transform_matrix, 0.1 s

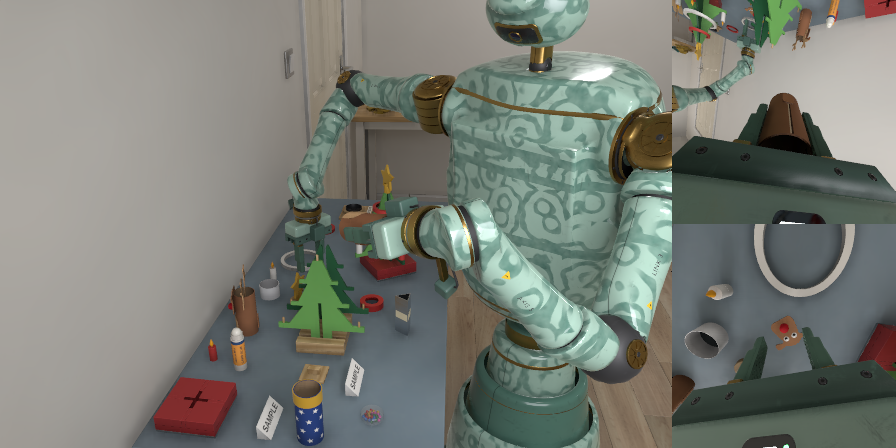R 269 -478 799, 0 0 -100, -99 -11 0, 50. L 469 13 1119, -1 -95 -30, 100 -1 0, 45. Base. Camera 965 653 1484, -52 -75 -40, -81 58 -4
right matrix: 0.105 -0.994 0.004 0.269 -0.994 -0.105 -0.002 -0.478 0.002 -0.004 -1.000 0.799; gripper: 0.050
left matrix: 0.002 1.000 -0.012 0.469 0.300 -0.012 -0.954 0.013 -0.954 -0.002 -0.300 1.119; gripper: 0.045
base: 0.000 0.000 0.000

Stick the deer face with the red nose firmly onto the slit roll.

right matrix: 0.310 -0.951 -0.002 0.271 -0.951 -0.310 -0.007 -0.479 0.007 0.004 -1.000 0.798
left gripper: 0.042
